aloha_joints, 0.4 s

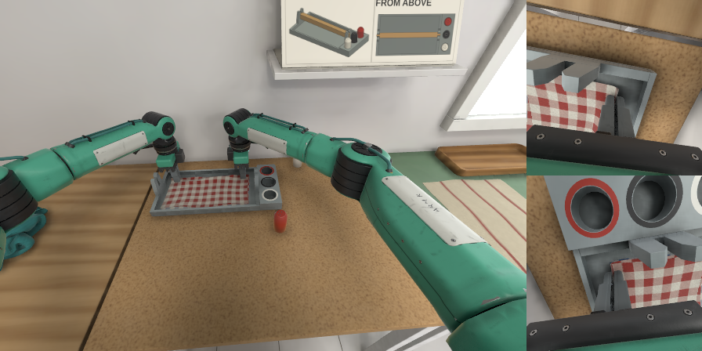R joints 81 0 -86 47 81 -86 -44, 740 21 26, 0 0 -100, -100 0 0, 2. L joints 83 31 -90 65 86 -84 -56, 742 256 26, 0 0 -100, 100 0 0, 2. Torso joints 542. Base. Head -5 42. Camera 140 -5 560, 74 -6 -67, -8 -100 0
[1.450, 0.548, -1.578, 1.130, 1.505, -1.461, -0.985, 0.02, 1.420, 0.008, -1.509, 0.816, 1.416, -1.509, -0.766, 0.02, 0.542, 0.000, 0.000, 0.000, -0.079, 0.729]

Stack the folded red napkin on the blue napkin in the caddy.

[1.450, 0.548, -1.577, 1.128, 1.506, -1.462, -0.996, 0.27, 1.420, 0.005, -1.509, 0.811, 1.416, -1.510, -0.759, 0.38, 0.542, 0.000, 0.000, 0.000, -0.082, 0.729]
